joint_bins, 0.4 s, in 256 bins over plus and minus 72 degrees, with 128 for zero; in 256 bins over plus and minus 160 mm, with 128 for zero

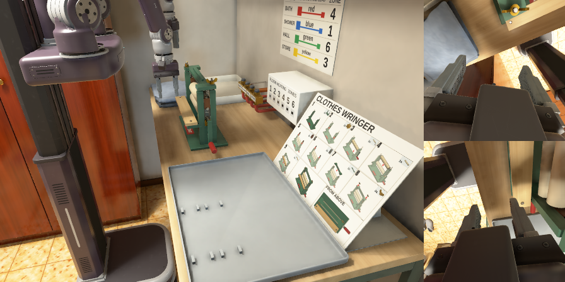R joints -41 5 77 77 -1 20 -49, 295 14 229, 1 1 -100, 100 1 1, 53. L joints 25 12 30 112 0 26 -60, 349 323 348, 0 0 -100, -56 -83 0, 94. Torso joints 945. Base. Camera 228 -1084 592, 18 86 -47, 97 -23 -3

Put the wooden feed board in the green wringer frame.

136 114 129 143 130 127 118 142 128 128 128 128 128 128 128 254 128 128 128 128
